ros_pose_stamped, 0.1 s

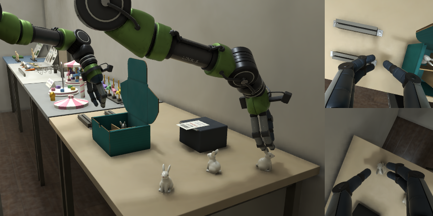R 533 -409 86, 21 -24 -95, -94 -33 -12, 35, tips 0 -27 146, 12 25 147, -12 25 147. L 386 202 104, 24 4 -97, -10 -99 -6, 17, tips 0 18 145, 12 -16 146, -12 -16 146. Base. Camera -205 -792 382, 65 71 -25, 74 -67 0
right_pose: {position: {x: 0.5332, y: -0.4087, z: 0.0864}, orientation: {x: 0.799, y: -0.580, z: 0.156, w: 0.037}}
right_gripper: {position: 0.0347}
right_thumb: {thumb_x: 0.0000, thumb_y: -0.0266, thumb_z: 0.1457}
right_index: {index_x: 0.0115, index_y: 0.0252, index_z: 0.1469}
right_middle: {middle_x: -0.0115, middle_y: 0.0253, middle_z: 0.1467}
left_pose: {position: {x: 0.3861, y: 0.2023, z: 0.1042}, orientation: {x: -0.991, y: 0.054, z: -0.117, w: 0.024}}
left_gripper: {position: 0.0172}
left_thumb: {thumb_x: 0.0000, thumb_y: 0.0178, thumb_z: 0.1451}
left_index: {index_x: 0.0115, index_y: -0.0165, index_z: 0.1465}
left_middle: {middle_x: -0.0115, middle_y: -0.0164, middle_z: 0.1464}
base: {forward: 0.0000, left: 0.0000, turn_left: 0.000}

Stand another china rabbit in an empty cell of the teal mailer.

right_pose: {position: {x: 0.5331, y: -0.4089, z: 0.0796}, orientation: {x: 0.796, y: -0.583, z: 0.155, w: 0.037}}
right_thumb: {thumb_x: 0.0000, thumb_y: -0.0262, thumb_z: 0.1457}
right_index: {index_x: 0.0115, index_y: 0.0248, index_z: 0.1469}
right_middle: {middle_x: -0.0115, middle_y: 0.0250, middle_z: 0.1466}
left_pose: {position: {x: 0.3862, y: 0.2020, z: 0.1042}, orientation: {x: -0.991, y: 0.054, z: -0.117, w: 0.024}}
left_gripper: {position: 0.0173}
left_thumb: {thumb_x: 0.0000, thumb_y: 0.0179, thumb_z: 0.1451}
left_index: {index_x: 0.0115, index_y: -0.0166, index_z: 0.1464}
left_middle: {middle_x: -0.0115, middle_y: -0.0166, middle_z: 0.1464}
base: {forward: 0.0003, left: 0.0001, turn_left: 0.000}
